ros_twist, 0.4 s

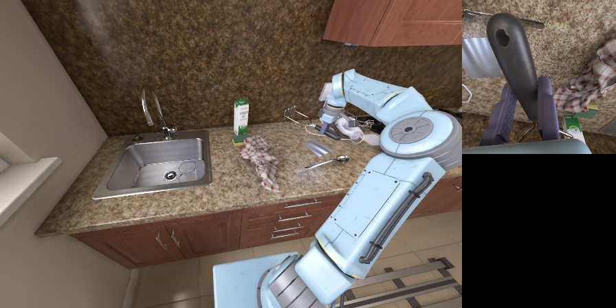R 525 -308 1137, 0 0 -100, -51 86 0, 25. Base. Head -9 41. Camera 23 172 1505, 74 -11 -66, -15 -99 0

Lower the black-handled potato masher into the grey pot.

twist: {linear: {x: 0.000, y: 0.000, z: 0.000}, angular: {x: 0.00, y: 0.00, z: 0.00}}
gripper: {position: 0.001}
cmd_vel: {linear: {x: 0.000, y: -0.008}, angular: {z: 0.000}}
head: {pan: 0.00, tilt: 0.00}
